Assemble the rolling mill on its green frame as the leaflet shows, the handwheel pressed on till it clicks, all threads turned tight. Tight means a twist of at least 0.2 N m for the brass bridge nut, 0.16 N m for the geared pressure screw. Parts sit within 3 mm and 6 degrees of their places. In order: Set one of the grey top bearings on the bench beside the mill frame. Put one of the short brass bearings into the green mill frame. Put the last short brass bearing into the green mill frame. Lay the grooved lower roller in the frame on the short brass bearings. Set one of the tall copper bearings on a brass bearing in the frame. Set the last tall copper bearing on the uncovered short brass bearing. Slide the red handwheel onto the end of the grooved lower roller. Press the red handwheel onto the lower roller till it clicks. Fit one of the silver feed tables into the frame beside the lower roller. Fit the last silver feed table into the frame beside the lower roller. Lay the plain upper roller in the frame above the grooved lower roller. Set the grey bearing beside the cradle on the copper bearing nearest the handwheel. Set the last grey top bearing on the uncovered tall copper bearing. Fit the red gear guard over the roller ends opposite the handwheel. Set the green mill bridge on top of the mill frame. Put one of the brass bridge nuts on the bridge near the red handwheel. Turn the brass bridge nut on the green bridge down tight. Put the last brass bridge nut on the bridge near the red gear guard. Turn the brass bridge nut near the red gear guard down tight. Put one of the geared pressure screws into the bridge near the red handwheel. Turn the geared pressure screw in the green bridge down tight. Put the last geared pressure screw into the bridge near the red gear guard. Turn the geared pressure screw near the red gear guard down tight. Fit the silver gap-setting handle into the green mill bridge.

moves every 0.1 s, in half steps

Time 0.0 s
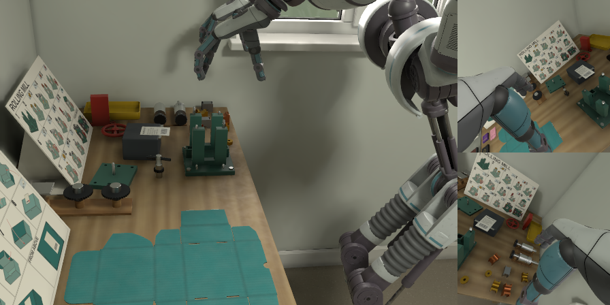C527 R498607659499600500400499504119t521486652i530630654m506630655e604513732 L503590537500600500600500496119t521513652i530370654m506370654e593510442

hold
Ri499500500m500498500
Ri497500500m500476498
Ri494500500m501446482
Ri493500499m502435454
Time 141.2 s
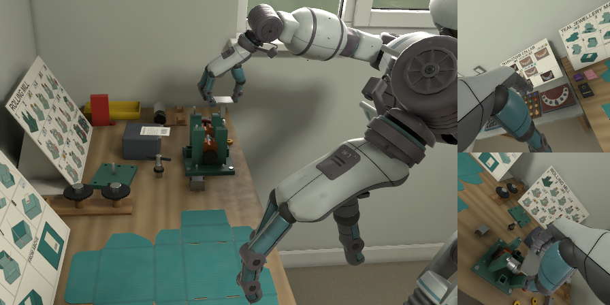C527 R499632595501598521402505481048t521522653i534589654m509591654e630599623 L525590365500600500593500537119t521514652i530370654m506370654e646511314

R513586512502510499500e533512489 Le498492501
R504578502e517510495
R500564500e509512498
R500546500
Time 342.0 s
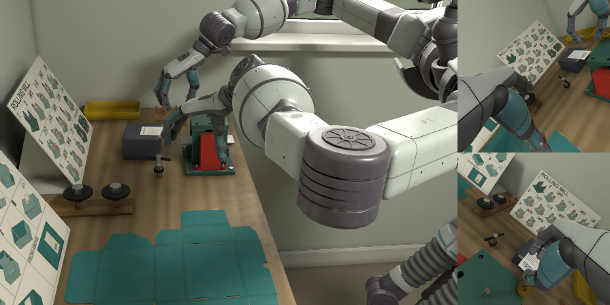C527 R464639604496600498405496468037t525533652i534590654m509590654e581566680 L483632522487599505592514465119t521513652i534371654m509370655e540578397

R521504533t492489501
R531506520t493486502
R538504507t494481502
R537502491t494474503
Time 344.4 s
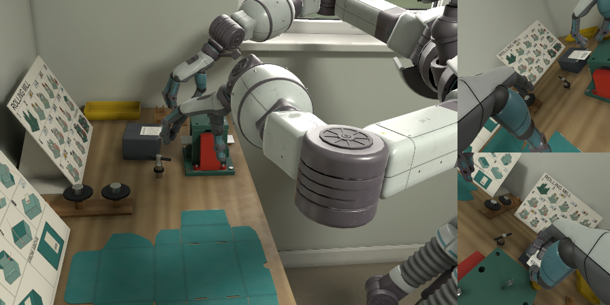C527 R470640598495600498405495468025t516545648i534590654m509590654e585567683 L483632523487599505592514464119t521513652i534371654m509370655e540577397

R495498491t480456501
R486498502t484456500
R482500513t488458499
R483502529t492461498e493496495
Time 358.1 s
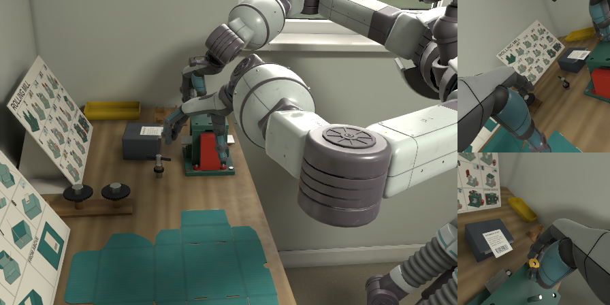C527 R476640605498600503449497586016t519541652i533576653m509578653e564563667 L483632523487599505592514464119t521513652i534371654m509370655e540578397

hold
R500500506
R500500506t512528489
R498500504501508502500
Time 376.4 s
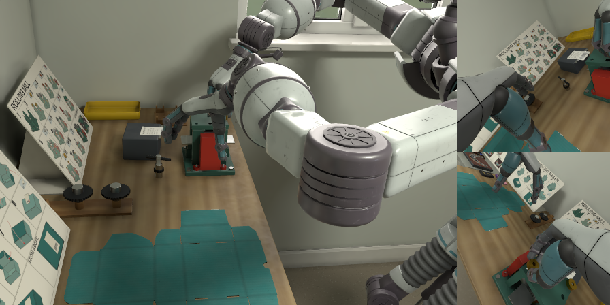C527 R499638583496600498422496437016t519540653i533576654m509576654e594560686 L484632523487599505592514464119t521513652i534371654m509370655e540578397

hold
R501508502500482500500
R501500502500460500500
R498498501502450499500e490508498
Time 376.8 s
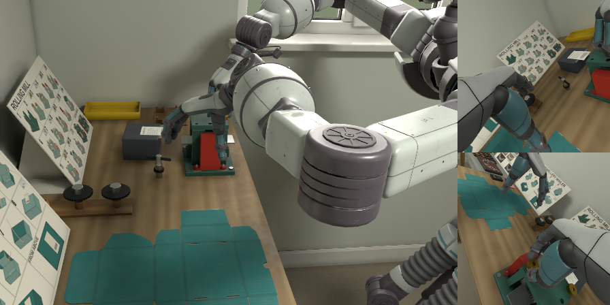C527 R499637583497600498432496427016t520539653i533576654m508575654e594561686 L483632523487599505592514464119t521513652i534371654m509370655e540578397

R497494503502446499500
R497492500500446500500
R499494498497448500500e471522488
R500496497499466498500
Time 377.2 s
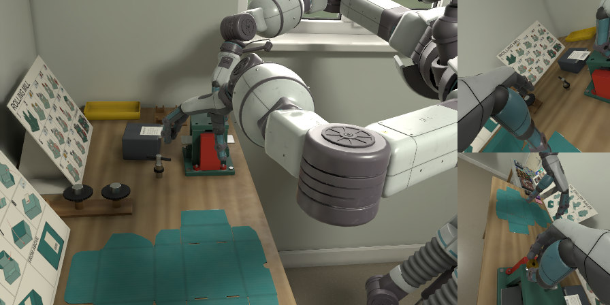C527 R499636584497600498466497406016t520539653i533576654m508575654e589565685 L483632523487599505592514464119t521513652i534371654m509370655e540577397

R500498500499488498500t505529490
R500500500
hold
hold
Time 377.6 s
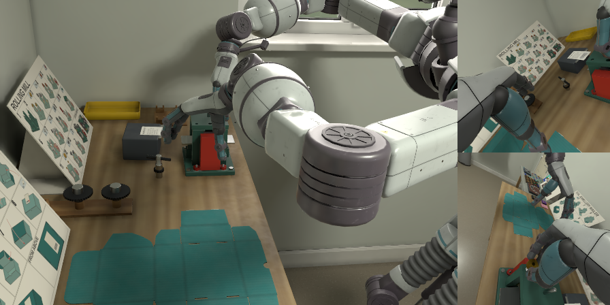C527 R499636583498600497471496404016t521539653i533576654m508575654e588566684 L483632523487599505592514464119t521513652i534371654m509370655e540577397

R500502500502500499500
R501504502
R500506500502504499500
R500506500500510500500
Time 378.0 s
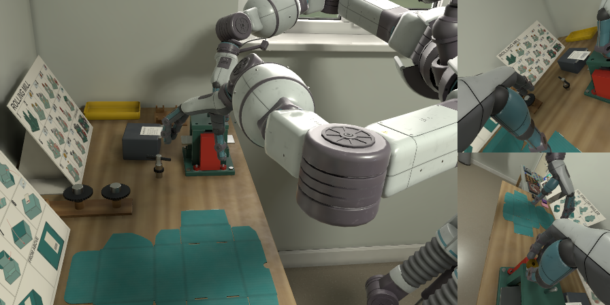C527 R499637584499600498470498405016t521539653i533576654m508575654e588566684 L483632523487599505592514464119t521513652i534371654m509370655e540578397

R502504499500518500500
R501504502500524500500
R501506502500530500500
R500504500500536503500e515480502
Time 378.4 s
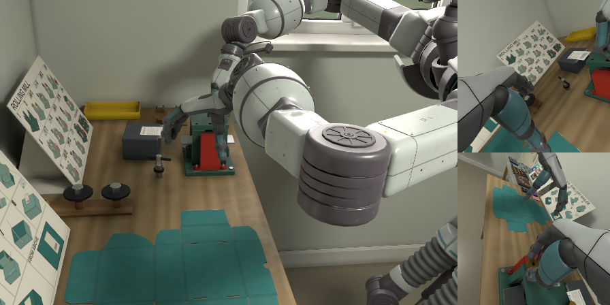C527 R499638584499600498453498412016t521539653i533576654m508575654e590564685 L483632523487599505592514464119t521513652i534371654m509370655e540578397

R500504500500538503500t502529489
R502502499498540501500
R502502499500540500500e506480498
R499500498501538502500
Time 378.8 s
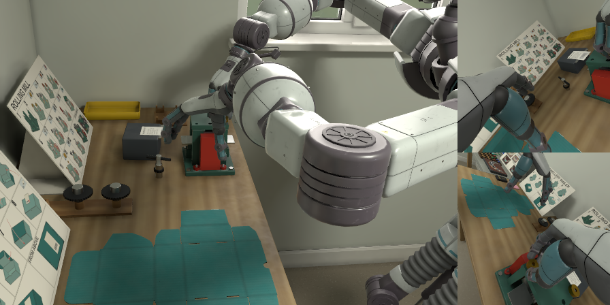C527 R499639584498600498429497429016t521539653i533576654m508575654e593559686 L483632523487599505592514464119t521513652i534371654m509370655e540577397

R499500498501524502500
hold
hold
R499500498500500500500
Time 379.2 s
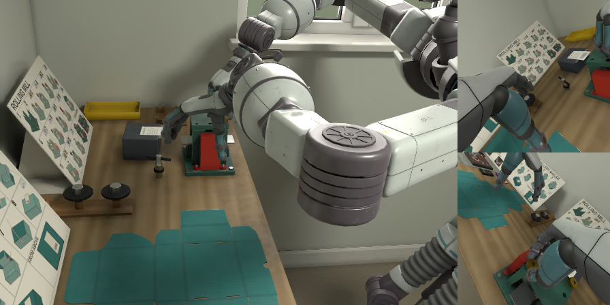C527 R499639584497600498422497437016t521539653i533576654m508574654e593558686 L483632523487599505592514464119t521513652i534371654m509370655e540577397

hold
hold
R499502498500510500500
R499504498500520500500
R499506498500522500500e493498495
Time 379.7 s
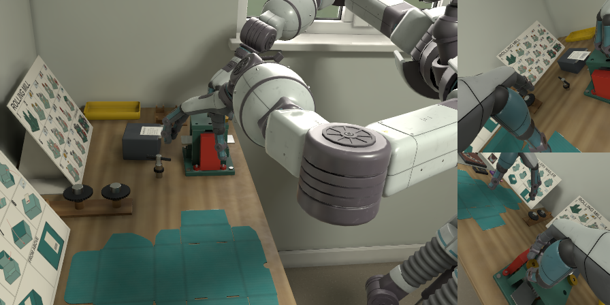C527 R499639584497600498418497443016t520539653i533576654m508574654e593559686 L483632523487599505592514464119t521513652i534371654m509370655e540577397

R499508498500526500500
R499508498502542499500e486524499
R497508500502562499500e473530494
R498508501501572502500i499490497e462506480
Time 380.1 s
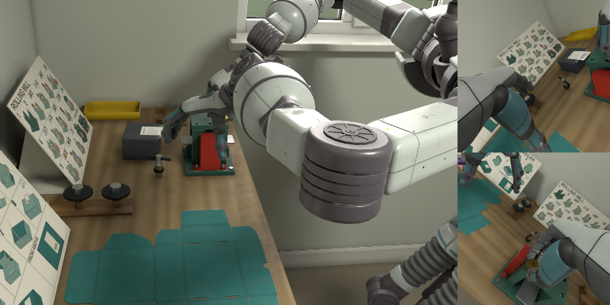C527 R499639583497600499404497472016t520539653i533576654m508574654e591561685 L483632523487599505592514464119t521513652i534371654m509370655e541577397

R497508500501574502500
R497508500503574500500
R497508500503576500500e424484450
R497508500503576500500e417482439
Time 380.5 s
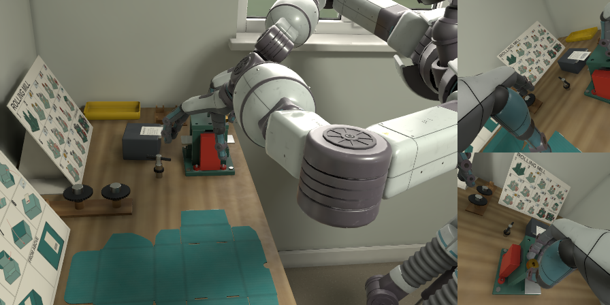C527 R499639583496600500404496527015t520539653i534576654m508574653e579559677 L483632523487599505592514464119t521513652i534371654m509370655e540578397

R496508501503574497500e419486435
R496508501503574497500e421482428
R497508503504572499500e428482430
R497506503504548499500e452490452
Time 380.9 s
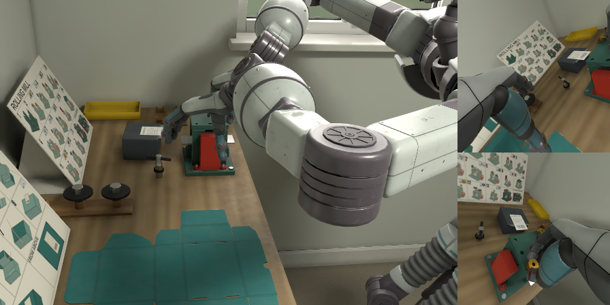C527 R499639583496600502432496574015t520539653i534575654m508574653e563556664 L483632523487599505592514464119t521513652i534371654m509370655e540577397

hold
hold
hold
R498502504t504531489m500486494
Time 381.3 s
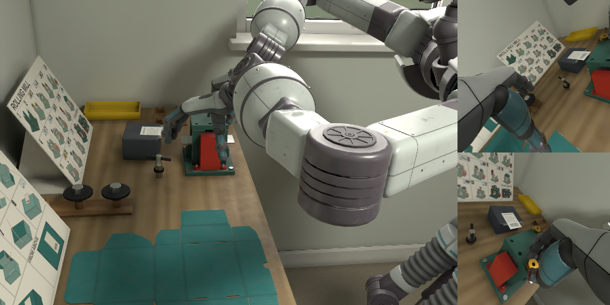C527 R499639583496600503438496579015t520539653i534575654m508574653e561555662 L484632523487599505592514464119t521513652i534371654m509370655e540578397

R498498504
R498496504
R498494504
hold
R497494503
hold
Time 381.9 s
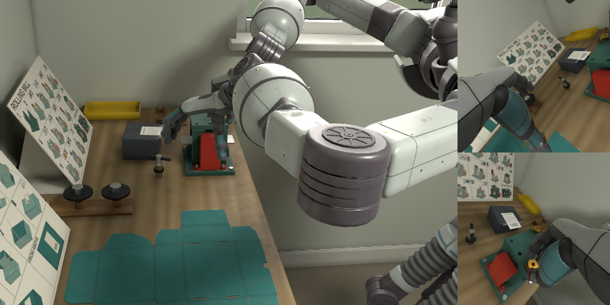C527 R499639583497600503438496579016t520538653i534575654m509575654e561555662 L483632523487599505592514464119t521513652i534371654m509370655e540578397

hold
Rt502516496i499495499m499492497
Rt500501500i500500501m500499500
Rt500499500i500501500m500501500
hold
Rt500501499i500502499m500501499
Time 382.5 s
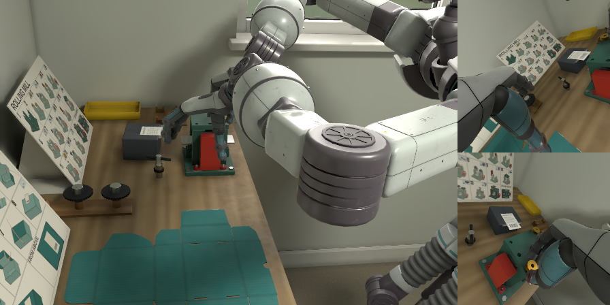C527 R499638583497600503438495579021t519534654i534576654m509576654e561555662 L483632523487599505592514464119t521513652i534371654m509370655e540577397

Rt500501499m500502500
Rt500498499i500505500m500505500
Rt501498499m500506500
Rt502499500m500504500
hold
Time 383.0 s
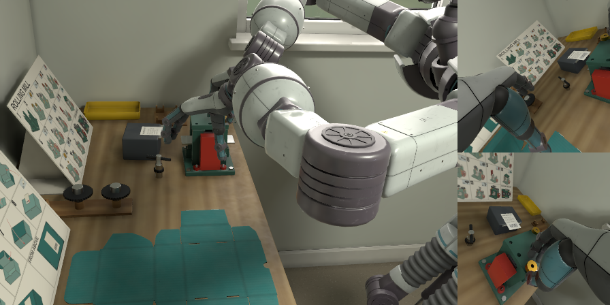C527 R499638584497600503438496579028t521533653i534581654m509582654e561555662 L483632523487599505592514464119t521513652i534371654m509370655e540578397

R500502500t501497501i500505501m500504501
R500506497t500494500i500508500m500508500
R500506497500480500500t500494500i500508500
R500504500500444500500e547502544
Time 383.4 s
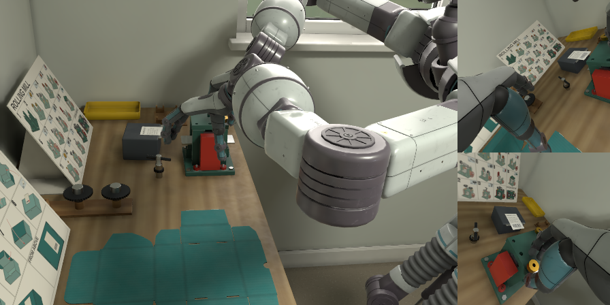C527 R499639583497600503430496571042t521527653i534589654m509589654e562555663 L483632523487599505592514464119t521513652i534371654m509370655e540578397

R501500502497418500500m500502500
R503498503497408500500t500499500e591516577
R500500503497406500500e595516571
R498500501496408501500
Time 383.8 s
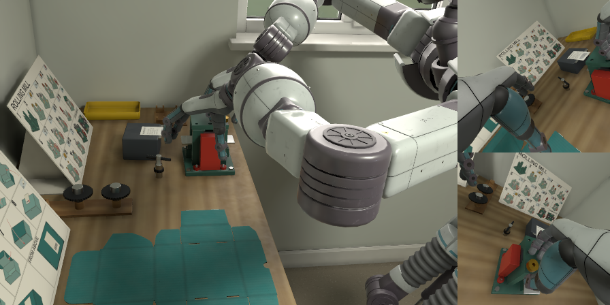C527 R499639583497600502401497511044t521526653i534590654m509590654e579557677 L483632523487599505592514464119t521513652i534371654m509370655e540578397

R499498498496416501500e579522553
R500498500496424501500e559494531
R501500502496430501500
R490502495496452501500
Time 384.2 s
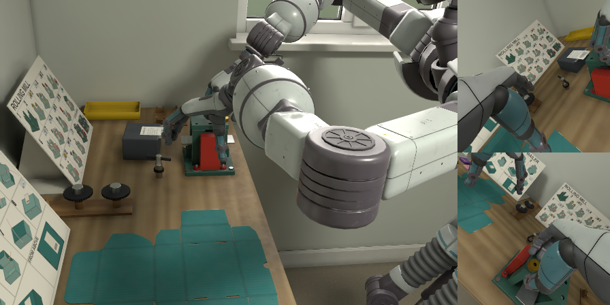C527 R499639583496600500409496458044t521526653i534590654m509590654e591558684 L483632523487599505592514464119t521513652i534371654m509370655e540579397

R470492487496480501500e486488491
R473500478
R488500474
R495502473t501508499
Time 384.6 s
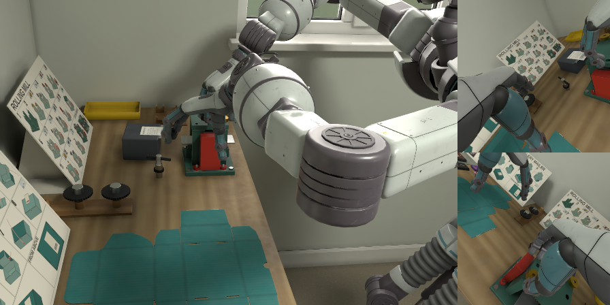C527 R495639579497600498411496454053t520517654i534590654m509590654e587556682 L483632523487599505592514464119t521513652i534371654m509370655e540578397

R489502475498500501500t502512499
R480502483t501513499
R475502493t500514499
R473502505t497511499
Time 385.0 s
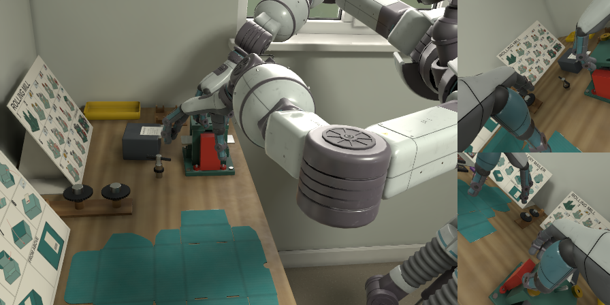C527 R492639575497600498411496454042t526528653i534590654m509590654e583556679 L483632523487599505592514464119t521513652i534371654m509370655e540578397

R475502517
R481500527t494503499e507500505
R491500529t494499500e514500509
R501502528t494495501e516502510
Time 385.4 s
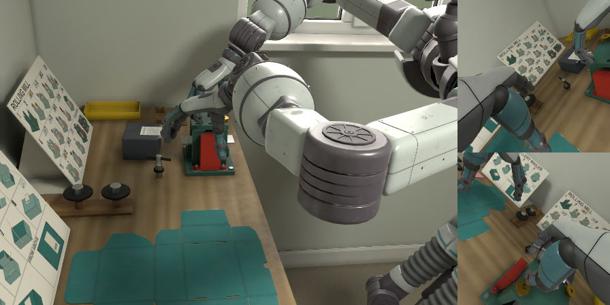C527 R488638580496600498412496454034t521536652i534590654m509590654e583555680 L483632523487599505592514464119t521513652i534371654m509370655e540577397

R510506526t497493501e522504513
R517504517t498489501e523504514
R525502507t499487502
R526500496t502487502
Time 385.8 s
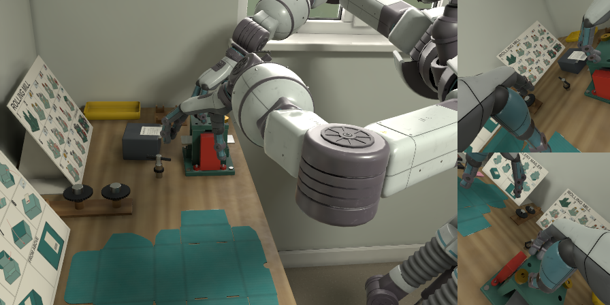C527 R491639583496600498412495453040t514530652i534590654m509590654e588556682 L483632523487599505592514464119t521513652i534371654m509370655e540577397

R529502485t505488502
R523500475t509492501
R512500468t511497501
R501500467t511503501
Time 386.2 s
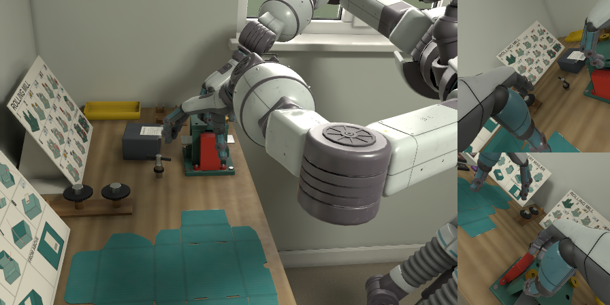C527 R495639579496600498412496453055t520515654i534590654m509590654e587557682 L484632523487599505592514464119t521513652i534371654m509370655e540578397

R492498473t508507500
R483500483t504510500
R479500494t500509499
R478500506t498508499e489494491
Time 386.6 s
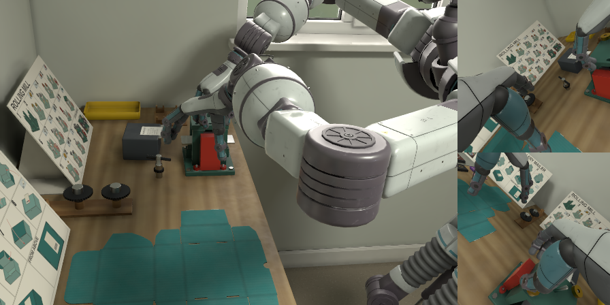C527 R492639575497600498412496454047t528523654i534590654m509590654e583556679 L483632523487599505592514464119t521513652i534371654m509370655e540578397

R478500514t496507499e497494497
R480500523t493505499e505500503
R490502530t491501500e515506511
R499504533t489496500e518506511
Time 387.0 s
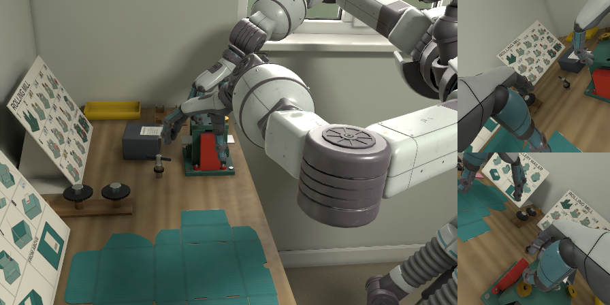C527 R488639579496600498411496454034t526536652i534590654m509590654e583555679 L483632522487599505592514464119t521513652i534371654m509370655e540577397

R508504530t490492501
R518504521t492489501
R526502509t496487502
R527502495t500487502
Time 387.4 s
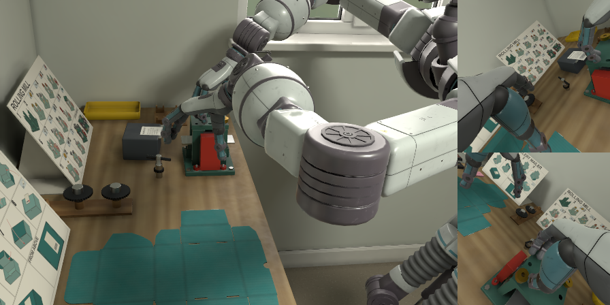C527 R492639583496600498411496454042t514528652i534590654m509590654e588557682 L483632523487599505592514464119t521513652i534371654m509370655e540577397

R527500485t503489502
R520500477t507493501
R513500470t510498501
R506502473t510503500e484488488
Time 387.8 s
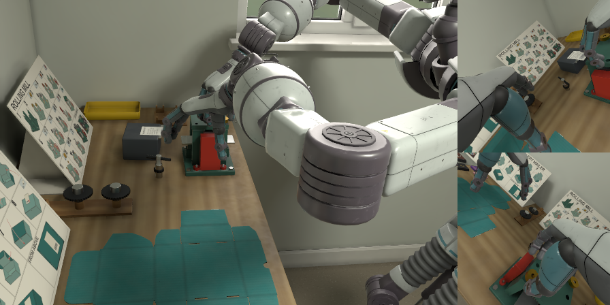C527 R495639579496600498412496453056t518514654i534590654m509590654e587557682 L483632523487599505592514464119t521513652i534371654m509370655e540577397

R501500486t509508500e492492494
Rt506511499
Rt503511499
Rt500511499
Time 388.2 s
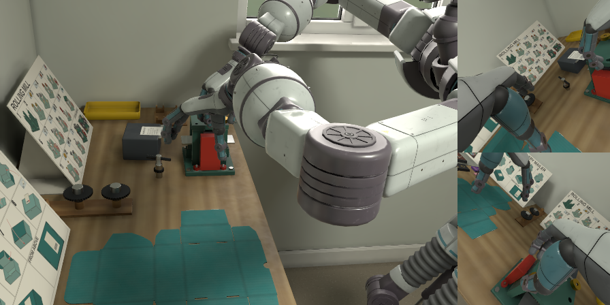C527 R495639578496600498412496454049t526521653i534590654m509590654e586556681 L483632523487599505592514464119t521513652i534371654m509370655e540577397

R497500497t498510499
R491500489t497509499
R484500485t496509499
R476500491t495508499
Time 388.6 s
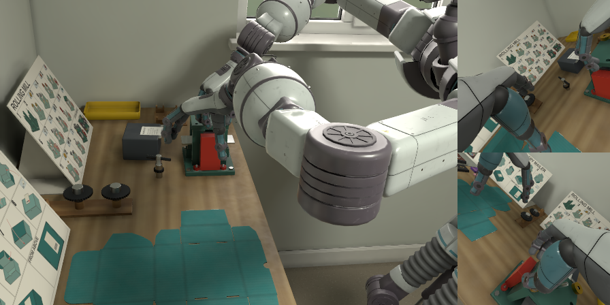C527 R493639575496600498411496454042t526528653i534590654m509590654e584556680 L483632523487599505592514464119t521513652i534371654m509370655e540577397

R474502501t495506499
R477502513t494503500
R480500523t493500500
R488500529t493496500e512500508
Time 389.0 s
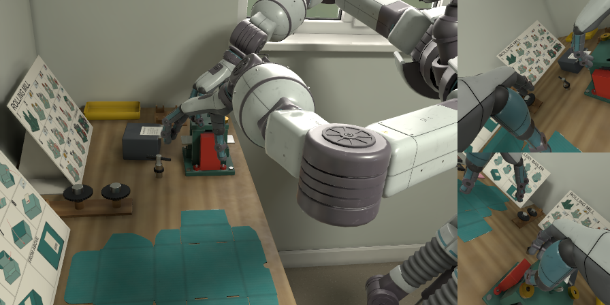C527 R489639578496600498411496454035t522535652i534590654m509590654e582556679 L483632523487599505592514464119t521513652i534371654m509370655e540577397

R497502530t494493501e516500510
R507502526t496490501e523500514
R517504520t498490501
R522500510t501488501
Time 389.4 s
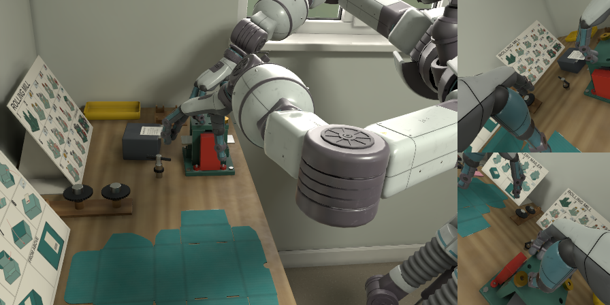C527 R490639583496600498412496454039t516531652i534590654m509590654e586556681 L483632523487599505592514464119t521513652i534371654m509370655e540578397

R527500500t503489502
R529502488t505490502
R523500477t508493501
R515500471t510498501
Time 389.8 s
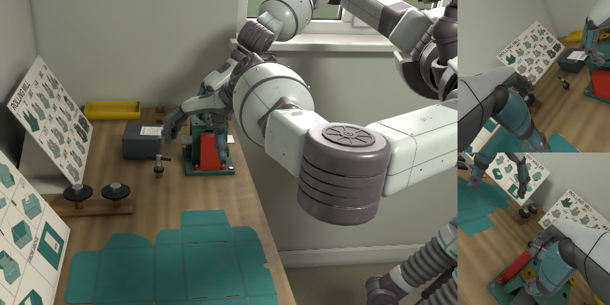C527 R494639581496600498412496453054t516516653i534590654m509590654e588557683 L483632523487599505592514464119t521513652i534371654m509370655e540578397

R506500468t510504500
R495500470t508508500
R484500479t505510500
R479500492t501510499e482488486
